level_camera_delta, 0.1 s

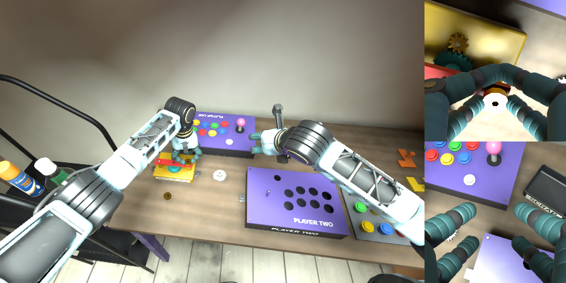R 154 462 383, -12 76 64, 98 0 18, 33, tips 19 -25 131, 19 24 131, -19 24 131, -19 -24 131. L -91 597 419, 0 100 0, 99 0 17, 0, tips 19 8 126, 19 -1 124, -19 -17 130, -19 18 130. Base. Head -7 50. Camera 680, 0 77 64, 100 0 0

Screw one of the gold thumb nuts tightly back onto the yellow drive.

R500500500500500500501t500500500i500500500m500500501r500500500 L512500498500579499515t500510505i500483507m500500501r500499501 B500500500
